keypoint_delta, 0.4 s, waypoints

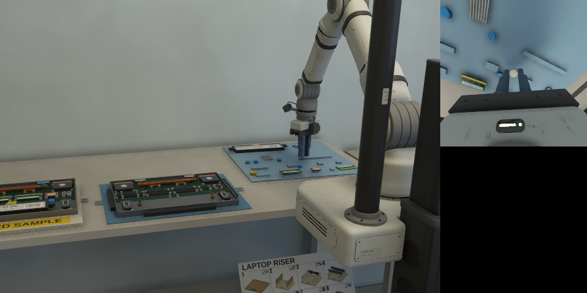R 295 564 1748, 0 100 0, 71 0 71, 19. Base. Camera 1430, 0 30 95, 100 -1 0

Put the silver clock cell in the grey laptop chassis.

R441470452507500502493500498 B500500500
